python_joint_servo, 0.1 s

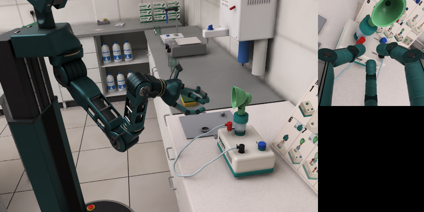R joints 34 46 117 73 -111 82, 598 -131 219, 90 4 -43, 11 -98 13, 22, tips 0 -19 152, 16 10 153, -17 10 152. Torso joints 579. Base. Camera 575 -1030 682, -13 88 -46, 99 11 -7
arm.servo_j([0.585, 0.795, 2.039, 1.282, -1.931, 1.438])
arm.gripper.move(0.022)
arm.move_thumb(0.000, -0.019, 0.152)
arm.move_index(0.016, 0.010, 0.153)
arm.move_middle(-0.017, 0.010, 0.152)
torso.move(0.579)
base.move(0.000, 0.000, 0.000)

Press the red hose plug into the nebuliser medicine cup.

arm.servo_j([0.597, 0.818, 2.047, 1.316, -1.932, 1.522])
arm.move_thumb(0.000, -0.020, 0.151)
arm.move_index(0.016, 0.010, 0.152)
